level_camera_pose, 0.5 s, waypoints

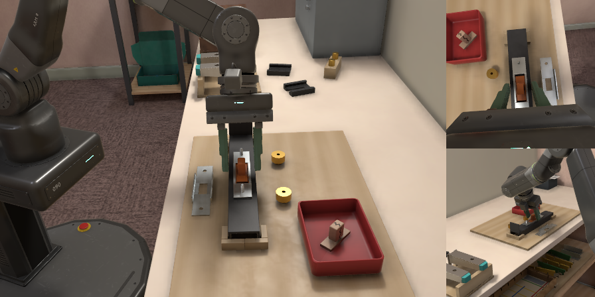R 8 419 612, -1 90 -43, -100 0 2, 44. Camera 482, -3 53 85, 100 6 0
R502605403499590457400500502044

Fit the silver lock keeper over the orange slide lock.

R502603403500591458400500501049
